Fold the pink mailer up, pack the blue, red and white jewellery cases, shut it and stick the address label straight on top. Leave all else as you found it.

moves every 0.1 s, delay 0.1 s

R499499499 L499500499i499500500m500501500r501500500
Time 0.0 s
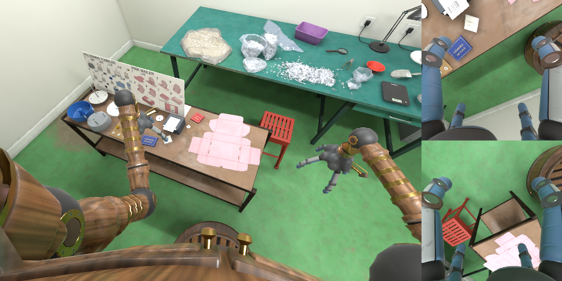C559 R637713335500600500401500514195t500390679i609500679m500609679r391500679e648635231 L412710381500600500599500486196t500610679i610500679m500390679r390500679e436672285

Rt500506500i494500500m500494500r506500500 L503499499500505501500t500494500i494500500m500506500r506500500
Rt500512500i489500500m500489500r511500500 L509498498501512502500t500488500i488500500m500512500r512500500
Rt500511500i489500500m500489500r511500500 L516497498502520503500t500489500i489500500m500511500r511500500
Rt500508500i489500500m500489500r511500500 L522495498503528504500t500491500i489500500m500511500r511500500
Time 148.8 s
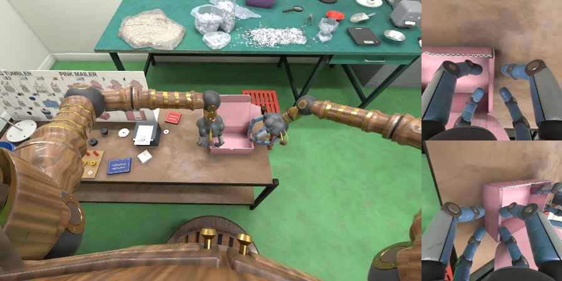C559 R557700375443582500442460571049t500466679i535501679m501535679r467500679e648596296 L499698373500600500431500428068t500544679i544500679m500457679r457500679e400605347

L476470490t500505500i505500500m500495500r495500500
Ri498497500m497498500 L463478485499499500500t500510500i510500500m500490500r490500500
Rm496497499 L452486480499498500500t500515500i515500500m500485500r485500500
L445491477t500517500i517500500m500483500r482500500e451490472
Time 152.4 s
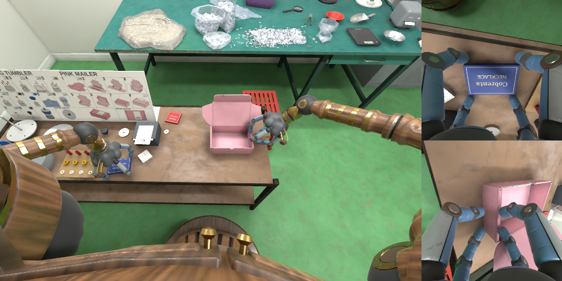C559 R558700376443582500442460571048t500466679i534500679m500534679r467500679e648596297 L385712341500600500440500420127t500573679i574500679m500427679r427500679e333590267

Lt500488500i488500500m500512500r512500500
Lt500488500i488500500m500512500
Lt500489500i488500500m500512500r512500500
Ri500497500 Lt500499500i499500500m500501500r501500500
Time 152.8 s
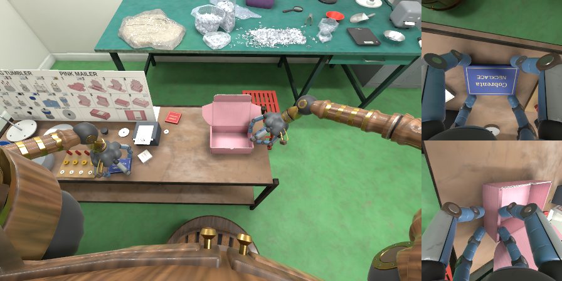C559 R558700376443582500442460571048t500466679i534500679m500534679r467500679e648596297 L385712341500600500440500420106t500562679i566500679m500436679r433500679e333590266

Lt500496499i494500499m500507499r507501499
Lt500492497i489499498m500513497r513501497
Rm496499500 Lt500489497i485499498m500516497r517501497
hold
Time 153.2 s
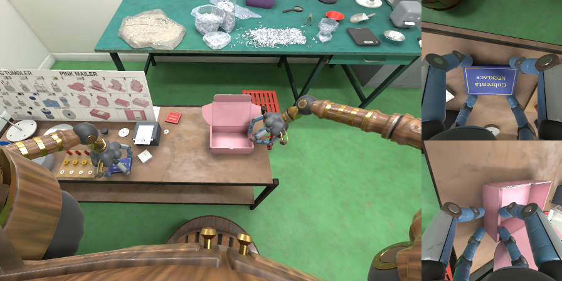C559 R558700376443582500442460571048t500466679i534500679m500534679r467500679e648596297 L385712341500600500440500420100t500559678i563501678m498440678r436498678e333590266

Lm503512498r515504498
Lm504512498
Ri500496501 Li487498498r515505498
L500499499
L500492499
L502480500e497485503
L506466502i488496498m505512498r514507498
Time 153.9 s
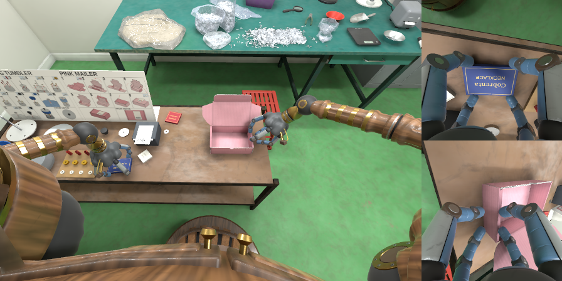C559 R558700375443582500442460571048t500466679i534500679m500534679r467500679e649596297 L385708341500600500440500420100t500559678i561502678m498440678r436498678e333587266

L513457503
Rm496499501 L523454505i490493498
L533457508
L543470512499501500500r515508497e506493536
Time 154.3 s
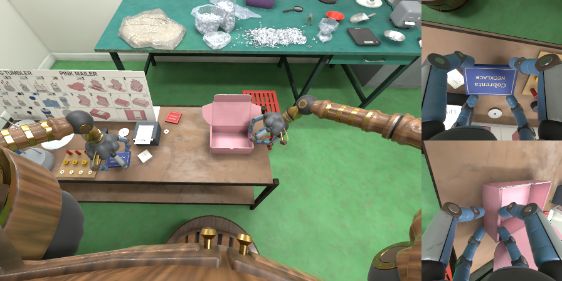C559 R558700376443582500442460571048t500466679i534500679m500534679r467500679e649596297 L392691343499600500440500420100t500559678i561502678m498440678r436498678e332578271

Rm496499500 L551484515499502500500e511503547
L557494516500503499500e516512551
L559498516500503499500i490492498m506512498r514509498
L560499516500503500500
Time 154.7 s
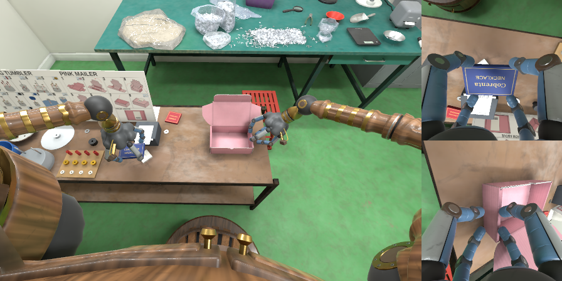C559 R558700375443582500442460571048t500466679i534500679m500534679r467500679e649596297 L418685350500600500437500422100t500559678i561502678m498440678r436499678e339582292

L560499517
L560499516500502500500e534518554
L560500516500503499500e537514552
Ri499496501 L560500516501503499500e541513550
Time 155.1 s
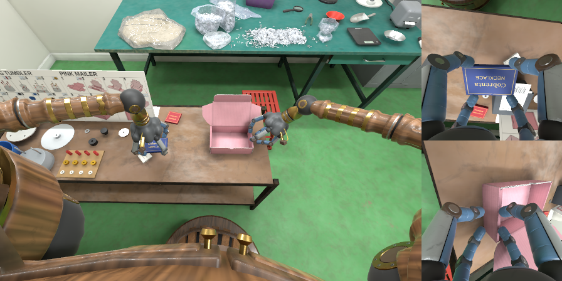C559 R558700375443582500442460571048t500466679i534500679m500534679r467500679e649596297 L441685357499600499435499424100t500559678i561502678m498440678r436499679e353589315

L559499516501503500500i490491498m507512498r514510497
Rm495500500 L559499516
Ri499496500 L559499516501502499500
L559500516501503499500e550509537
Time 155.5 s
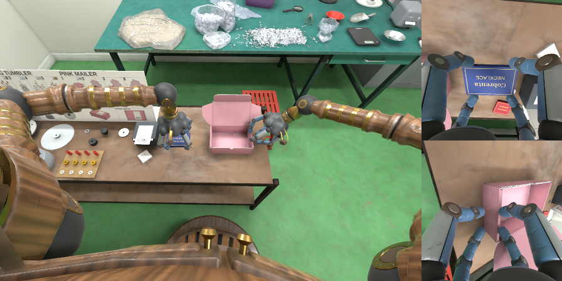C559 R557700375443582500442460571048t500466679i534500679m500534679r467500679e648595296 L467685364499600499432499427100t500559678i561501678m498440678r436499678e373595334

L559500516501503499500e552505535
L560500513501502499500e554506531
L560501510e555507527
Rm496499500 L560502508501501499500i490490498m508512497e556507523
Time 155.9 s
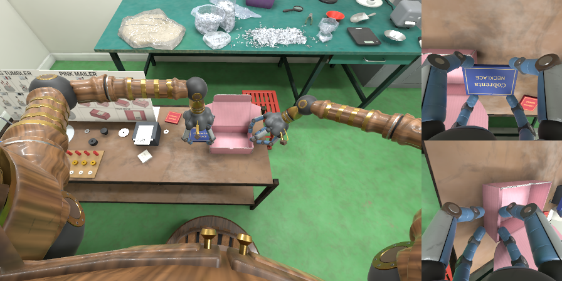C559 R557700375443582500442460571048t500466679i534500679m500534679r467500679e648596296 L493686370499600499430499429100t500559678i561501678m498440678r436499678e397597349

L558503506e556508518
L555506504e554508514
L547510503
L533511503501500499500t499491498m509512498
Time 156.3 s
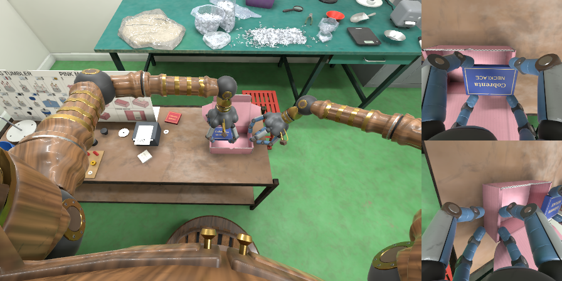C559 R557700375443582500442460571048t500466679i534501679m500534679r467500679e648596296 L518688372499600499429499430100t500559678i561501678m498440678r436499678e420601355

Ri499495500 L518510503
L506505501
L500501500
hold
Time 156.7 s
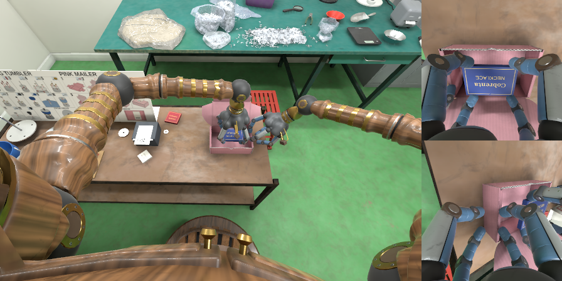C559 R557700375443582500442460571048t500466679i534500679m500534679r467500679e648595296 L526692373500600499429499429100t500559678i561501678m498439678r436499678e425603355

Rm496498499
hold
Ri499494500
L497499500
hold
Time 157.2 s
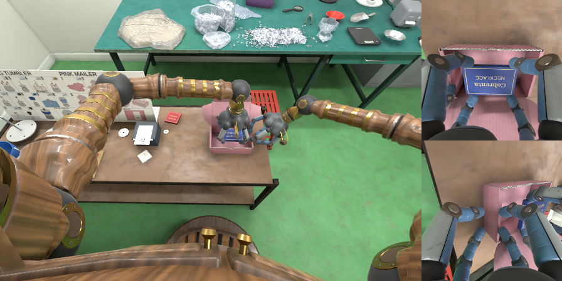C559 R557700375443582500442460571048t500466679i534500679m500534679r467500679e648595296 L525692373500600500429500429100t500559678i561501678m498439678r436499678e424603355

L498499500
hold
hold
L499505501
Rm495498500 L499513501
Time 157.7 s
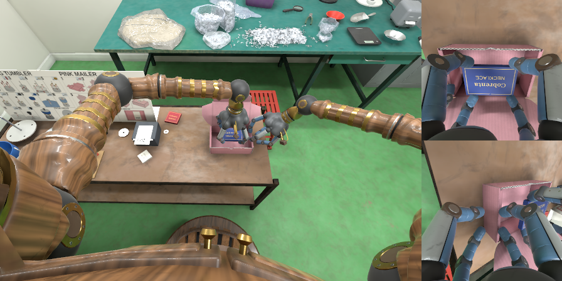C559 R557700375443582500442460571048t500466679i534500679m500534678r467500679e648595296 L525693374500600500429500429100t500559678i561501678m498439678r436499678e424603355

L499521502500501500500e506509498
L500526502e507510497
L499525502
Rm496498500 L499522501
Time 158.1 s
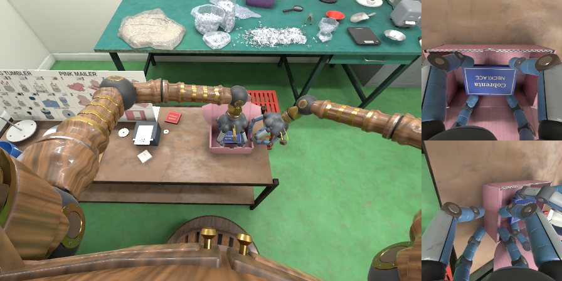C559 R557700375443582500442460571048t500466679i534500679m500534679r467500679e648596296 L525704375500600500429500430100t500559678i561501678m498439678r436499678e426607354

Ri499494499 L499518501
L499516500
L499512500
L499509500t499493499i492496499m504509499r511504499
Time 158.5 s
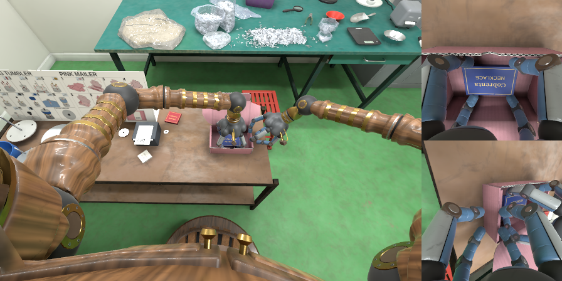C559 R557700375443582500442459571048t500466679i534500678m500534679r467500679e648596297 L525710375501600500429501430100t500559678i561501678m499440678r436499678e427611352

Rm496498500 L499506500t500498500i497498500m502503500r504502500
Ri499493500 Lt500501500i501500500m500499500r499500500
Lt500501500i501499500m500499500r499501500
Lt500502500i502499500m500498500r498501500
